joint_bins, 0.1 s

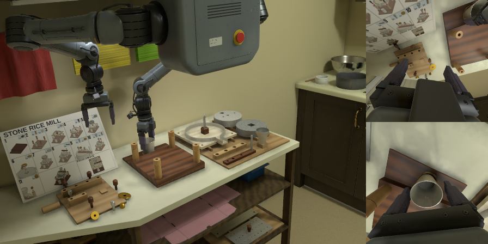R joints 65 -7 -119 49 -56 -3 -64, 465 18 67, 0 0 -100, 57 -82 0, 85. L joints 93 53 -116 119 -68 -9 124, 385 265 271, 0 0 -100, -48 -88 0, 94. Torso joints 786. Base. Camera -892 721 776, 77 -52 -37, -58 -81 -6

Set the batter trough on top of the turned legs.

131 130 130 133 126 127 130 230 128 128 128 128 128 128 128 255 128 128 128 128
